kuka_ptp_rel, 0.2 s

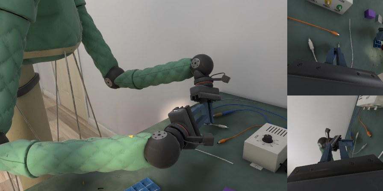R joints -22 17 26 112 -67 59 -16, 544 -432 934, 73 68 6, 29 -24 -93, 24. L joints 22 -8 -45 88 37 -83 170, 609 -340 852, -7 -59 -80, -86 -36 35, 10. Torso joints 834. Camera 303 -1031 1252, 11 92 -37, 99 -14 -6

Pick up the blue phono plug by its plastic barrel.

R: PTP_REL {A1 0.01, A2 -0.03, A3 -0.02, A4 -0.06, A5 0.00, A6 0.02, A7 -0.08}
L: PTP_REL {A1 -0.60, A2 0.34, A3 1.75, A4 -0.38, A5 6.74, A6 2.39, A7 0.42}
L: GRIP(7.2)
